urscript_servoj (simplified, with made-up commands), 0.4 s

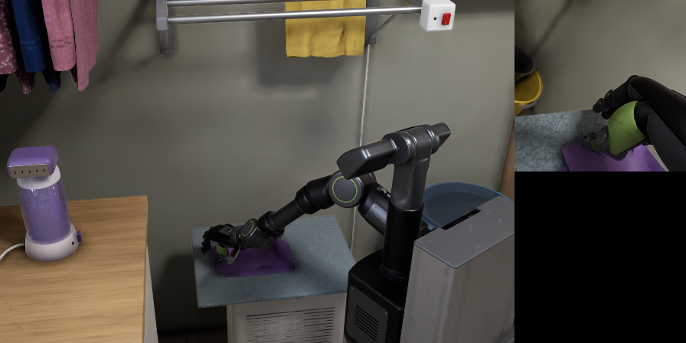R joints 123 -9 23 80 49 23 -53, 646 59 64, 33 5 -94, 93 14 33, 34, tips 16 24 114, 25 73 114, 7 76 114, -12 46 64, -26 44 58. Torso joints 466. Camera -578 814 1149, 70 -52 -50, -60 -80 -1
servoj([2.1413, -0.1536, 0.4026, 1.3987, 0.8569, 0.4063, -0.9217])
rq_move(152)
set_thumb([0.016, 0.024, 0.114])
set_index([0.025, 0.073, 0.114])
set_middle([0.007, 0.076, 0.114])
set_ring([-0.012, 0.046, 0.064])
set_little([-0.026, 0.044, 0.058])
set_torso([0.466])

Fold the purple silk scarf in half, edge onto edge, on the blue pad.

servoj([2.0677, -0.1460, 0.4133, 1.3534, 0.7995, 0.4354, -0.9050])
rq_move(151)
set_index([0.026, 0.076, 0.114])
set_ring([-0.012, 0.046, 0.063])
set_torso([0.465])
